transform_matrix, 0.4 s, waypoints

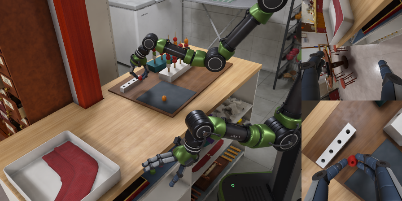R 687 -384 91, 1 -21 -98, -99 -14 2, 18, tips 0 -18 145, 12 17 146, -12 18 147. L 593 353 102, 78 20 -60, -58 -15 -80, 126, tips 0 75 145, 12 -74 147, -12 -74 147. Base. Camera 581 1011 861, 3 -83 -56, -100 0 -6
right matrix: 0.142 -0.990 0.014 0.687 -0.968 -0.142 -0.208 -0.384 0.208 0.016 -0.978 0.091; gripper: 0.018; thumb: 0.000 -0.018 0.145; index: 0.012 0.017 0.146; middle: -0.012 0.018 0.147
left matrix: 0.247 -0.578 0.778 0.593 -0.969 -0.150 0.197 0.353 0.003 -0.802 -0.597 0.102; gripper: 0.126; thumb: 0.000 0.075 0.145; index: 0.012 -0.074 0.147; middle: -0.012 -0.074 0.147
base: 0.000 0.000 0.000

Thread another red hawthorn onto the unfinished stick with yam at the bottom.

right matrix: 0.090 -0.996 0.002 0.662 -0.974 -0.088 -0.207 -0.478 0.206 0.016 -0.978 0.162; gripper: 0.003; thumb: 0.000 -0.011 0.143; index: 0.012 0.012 0.145; middle: -0.012 0.012 0.145
left matrix: 0.247 -0.578 0.778 0.593 -0.969 -0.150 0.197 0.352 0.003 -0.802 -0.597 0.102
